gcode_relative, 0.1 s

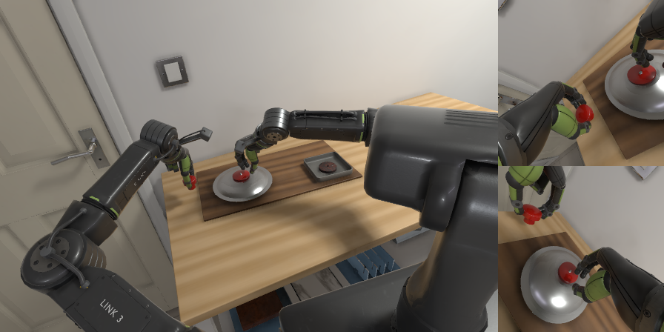R 612 74 73, 15 5 -99, 89 43 15, 17, tips 15 29 124, 24 61 125, 7 61 125, -10 40 66, -21 39 59. L 602 255 91, 0 -1 -100, -100 4 0, 32, tips 14 -22 124, 23 -69 125, 6 -69 125, -10 -43 56, -22 -42 51. Base. Camera -75 172 531, 83 -12 -55, -23 -96 -14

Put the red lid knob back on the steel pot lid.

T1 G91 G1 X-4.6 Y-6.8 Z-1.8 A1.5 B-1.9 C1.5 S8.9
T1 M100 (thumb) 1.0 6.4 -0.7
T1 M100 (index) -1.1 -2.8 -0.5
T1 M100 (middle) 0.0 -2.8 -0.7
T1 M100 (little) 0.0 0.0 -2.1
T2 G91 G1 X1.7 Y-8.5 Z0.1 A0.0 B0.2 C4.1 S16.9
